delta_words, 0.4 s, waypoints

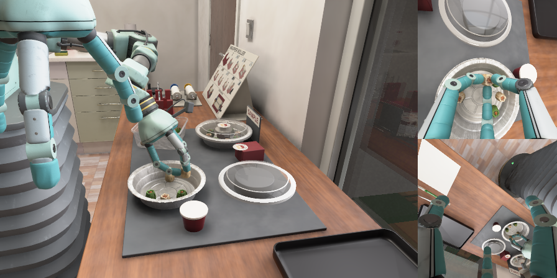R -143 112 266, 0 100 0, -29 0 96, 142, tips 0 -82 147, 71 41 147, -71 41 147. L -58 347 606, 53 83 -19, 51 -48 -71, 16, tips 0 17 146, 14 -8 145, -13 -8 146. Base. Camera 425, 1 41 91, 100 -2 0

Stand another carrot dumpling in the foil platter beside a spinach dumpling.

R right 0 L right 8 down 42 near 2 tipaway 0 close 15t500499500i498501499m502501499 B500500500
